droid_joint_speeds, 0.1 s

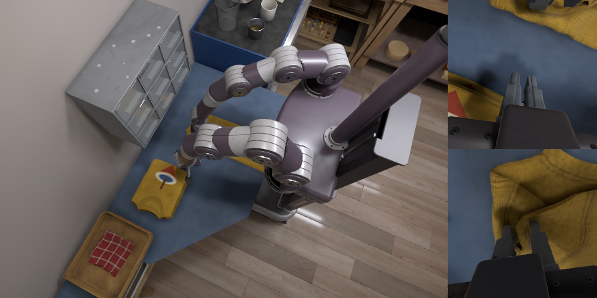R joints -31 82 19 51 8 27 5, 456 66 785, -2 6 -100, 33 -94 -7, 24. L joints 11 38 71 51 41 23 -124, 427 200 850, 6 -25 -97, -97 -25 0, 9. Torso joints 850. Base. Camera 164 445 1957, 13 -30 -94, -91 -41 0

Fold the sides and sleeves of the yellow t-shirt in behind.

[-0.07, 0.01, -0.03, -0.02, -0.03, 0.03, 0.09, 0.62, 0.00, 0.00, 0.00, 0.00, 0.00, 0.00, 0.00, 0.90, 0.000, 0.000, 0.000, 0.00]
